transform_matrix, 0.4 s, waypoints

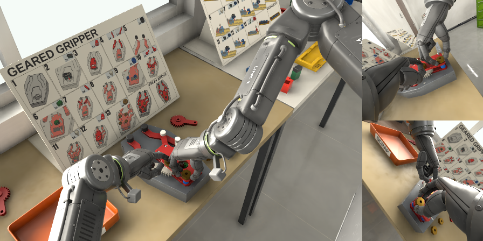R 437 -45 77, -2 1 -100, 98 19 -2, 22, tips 14 23 104, 20 56 105, 6 58 105, -9 36 47, -18 35 43. L 495 2 66, -21 -26 -94, -20 95 -22, 0, tips 27 -65 79, 24 -92 102, 4 -33 53, -8 -32 49, -19 -32 46. Base. Camera 200 315 701, 40 -57 -72, -81 -59 1
right matrix: -0.188 0.982 -0.020 0.437 0.982 0.188 0.008 -0.045 0.011 -0.018 -1.000 0.077; gripper: 0.022; thumb: 0.014 0.023 0.104; index: 0.020 0.056 0.105; middle: 0.006 0.058 0.105; ring: -0.009 0.036 0.047; little: -0.018 0.035 0.043
left matrix: -0.958 -0.200 -0.208 0.495 -0.142 0.954 -0.264 0.002 0.251 -0.223 -0.942 0.066; gripper: 0.000; thumb: 0.027 -0.065 0.079; index: 0.024 -0.092 0.102; middle: 0.004 -0.033 0.053; ring: -0.008 -0.032 0.049; little: -0.019 -0.032 0.046
base: 0.000 0.000 0.000

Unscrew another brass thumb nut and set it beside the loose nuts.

right matrix: 0.678 0.735 -0.001 0.438 0.735 -0.678 0.001 -0.044 0.000 -0.002 -1.000 0.077; gripper: 0.023; thumb: 0.013 0.022 0.104; index: 0.020 0.057 0.105; ring: -0.009 0.034 0.050; little: -0.018 0.034 0.046
left matrix: -0.957 -0.202 -0.210 0.495 -0.147 0.957 -0.251 0.003 0.252 -0.209 -0.945 0.062; index: 0.022 -0.085 0.104; ring: -0.008 -0.032 0.050; little: -0.018 -0.032 0.046
